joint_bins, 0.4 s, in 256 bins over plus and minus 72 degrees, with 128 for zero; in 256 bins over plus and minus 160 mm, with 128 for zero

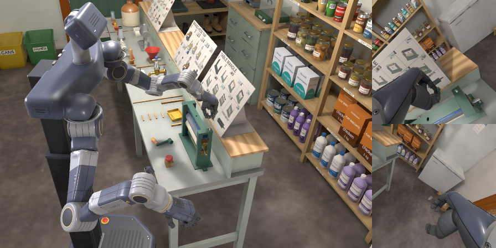R joints 82 54 -46 97 66 -95 -22, 430 -443 322, 0 0 -100, 97 26 0, 40, tips 15 20 124, 23 74 125, 6 75 125, -10 40 66, -21 39 59. L joints 42 52 -64 106 22 -100 53, 523 214 280, 0 0 -100, -94 -35 0, 3, tips 15 -34 124, 16 -58 126, 7 -45 63, -10 -43 56, -22 -41 51. Torso joints 696. Base. Camera 462 -1120 1243, -3 79 -61, 100 5 2

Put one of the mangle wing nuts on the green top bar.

128 128 128 128 128 128 128 106 128 128 128 128 128 128 128 128 128 128 128 128 128 128 128 116 126 125 122 122 129 137 0 128 128 128 128 128 128 128 128 128 128 128 128 128 128 128 128 128 128 128
